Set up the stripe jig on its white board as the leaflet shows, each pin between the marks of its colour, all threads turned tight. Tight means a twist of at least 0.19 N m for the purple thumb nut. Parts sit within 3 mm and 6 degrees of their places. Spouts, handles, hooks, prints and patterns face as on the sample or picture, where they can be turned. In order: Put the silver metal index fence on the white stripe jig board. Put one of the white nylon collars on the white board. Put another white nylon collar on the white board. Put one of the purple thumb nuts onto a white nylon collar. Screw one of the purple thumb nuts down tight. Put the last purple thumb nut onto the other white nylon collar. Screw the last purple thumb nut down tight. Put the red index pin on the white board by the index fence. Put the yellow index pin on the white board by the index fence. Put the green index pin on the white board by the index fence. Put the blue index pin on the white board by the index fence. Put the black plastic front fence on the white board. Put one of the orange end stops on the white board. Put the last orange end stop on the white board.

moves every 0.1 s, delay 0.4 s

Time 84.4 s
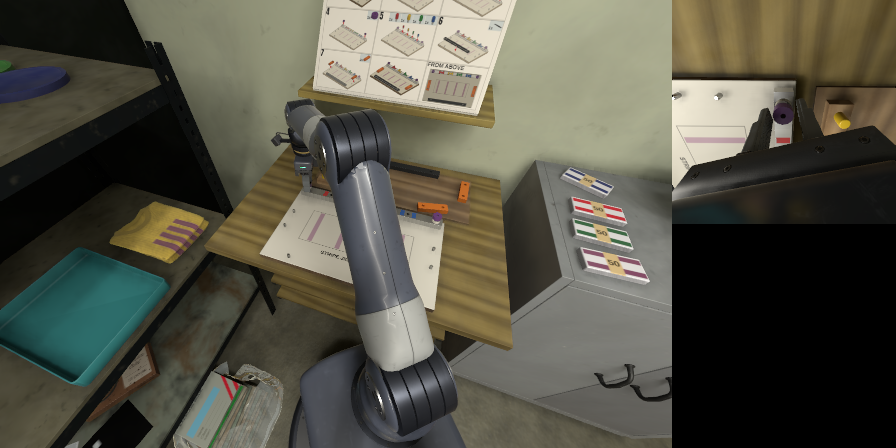C550 R479641407500600500498500600035e506556331

R501499499500452500500
R501499499500453500500
R500499499500452500500
R501499500500452500500
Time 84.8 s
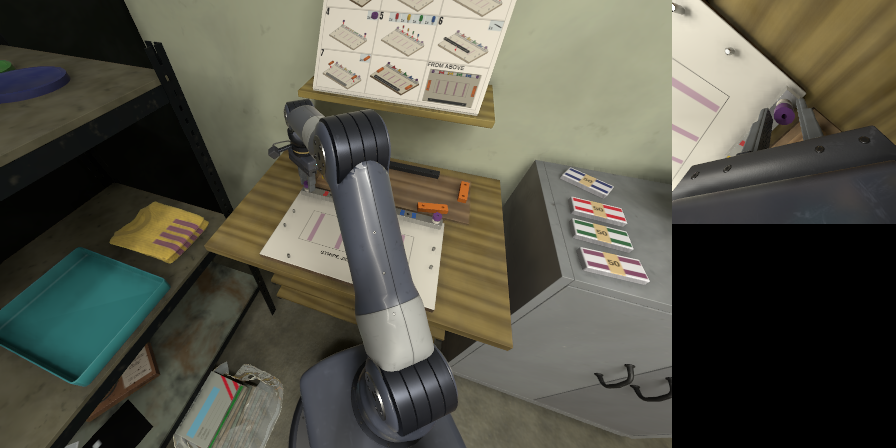C550 R479641407500600500432501574035e506556331

R501499500500452500500
R501500499500451500500
R500499499500452500500
R500499499500455500500
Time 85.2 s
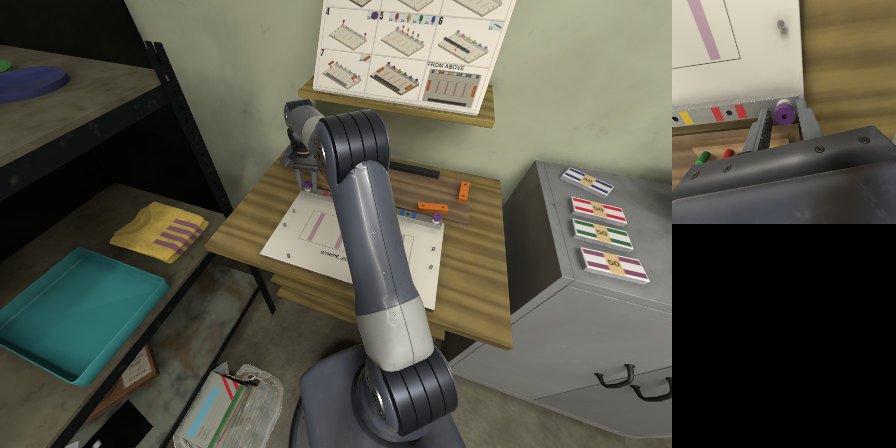C550 R479641407500600500400501510035e506556331

R501499499500473500500
R501499499500490500500
hold
hold
